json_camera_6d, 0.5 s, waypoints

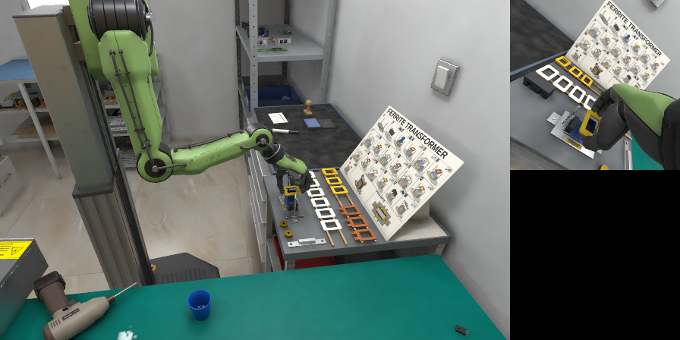R 119 60 1003, 3 87 49, 99 -9 9, 47, tips 15 15 125, 24 77 125, 7 77 125, -10 38 61. Base. Camera 1519, -1 -84 -54
{"arm": {"position": [0.119, 0.060, 1.003], "rotation": [-0.125, -0.487, 0.865, 0.992, -0.091, 0.092], "gripper": 0.047, "thumb": [0.015, 0.015, 0.125], "index": [0.024, 0.077, 0.125], "middle": [0.007, 0.077, 0.125], "ring": [-0.010, 0.038, 0.061]}, "base": [0.000, 0.000, 0.000]}

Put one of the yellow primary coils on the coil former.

{"arm": {"position": [0.119, 0.077, 1.015], "rotation": [-0.126, -0.488, 0.864, 0.992, -0.084, 0.097], "gripper": 0.032, "thumb": [0.016, 0.027, 0.123], "index": [0.023, 0.071, 0.125], "middle": [0.006, 0.071, 0.124], "ring": [-0.010, 0.039, 0.061]}, "base": [0.000, 0.000, -0.001]}
